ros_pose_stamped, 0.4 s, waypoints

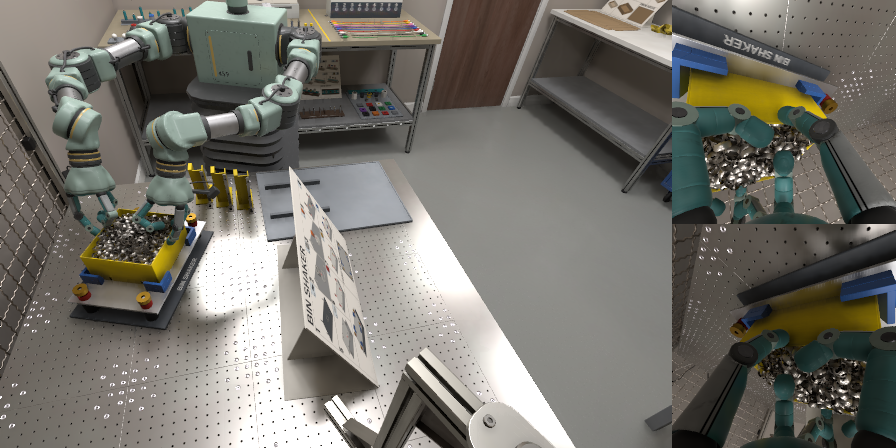R 730 -145 134, 41 9 -91, -54 83 -17, 11, tips 0 -3 148, 17 10 108, -16 10 108. L 729 22 134, 42 -6 -91, 52 84 18, 11, tips 0 1 148, 17 -9 108, -16 -10 108. Base. Camera 1279 432 767, -72 -4 -69, -12 99 6
right_pose: {position: {x: 0.7304, y: -0.1448, z: 0.1340}, orientation: {x: -0.293, y: 0.931, z: -0.021, w: 0.216}}
right_gripper: {position: 0.0111}
right_thumb: {thumb_x: 0.0000, thumb_y: -0.0027, thumb_z: 0.1482}
right_index: {index_x: 0.0165, index_y: 0.0097, index_z: 0.1083}
right_middle: {middle_x: -0.0162, middle_y: 0.0096, middle_z: 0.1082}
left_pose: {position: {x: 0.7293, y: 0.0219, z: 0.1343}, orientation: {x: 0.284, y: 0.934, z: 0.032, w: 0.215}}
left_gripper: {position: 0.0105}
left_thumb: {thumb_x: 0.0000, thumb_y: 0.0014, thumb_z: 0.1477}
left_index: {index_x: 0.0169, index_y: -0.0091, index_z: 0.1083}
left_middle: {middle_x: -0.0165, middle_y: -0.0098, middle_z: 0.1081}
base: {forward: 0.0000, left: 0.0000, turn_left: 0.000}

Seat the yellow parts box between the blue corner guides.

right_pose: {position: {x: 0.7263, y: -0.1286, z: 0.1296}, orientation: {x: -0.302, y: 0.927, z: -0.011, w: 0.221}}
right_gripper: {position: 0.0246}
right_thumb: {thumb_x: 0.0000, thumb_y: 0.0239, thumb_z: 0.1281}
right_index: {index_x: 0.0163, index_y: 0.0099, index_z: 0.1085}
right_middle: {middle_x: -0.0161, middle_y: 0.0095, middle_z: 0.1088}
left_pose: {position: {x: 0.7260, y: 0.0064, z: 0.1310}, orientation: {x: 0.296, y: 0.929, z: 0.021, w: 0.220}}
left_gripper: {position: 0.0255}
left_thumb: {thumb_x: 0.0000, thumb_y: -0.0247, thumb_z: 0.1277}
left_index: {index_x: 0.0164, index_y: -0.0100, index_z: 0.1078}
left_middle: {middle_x: -0.0166, middle_y: -0.0097, middle_z: 0.1087}
base: {forward: -0.0001, left: 0.0002, turn_left: 0.000}
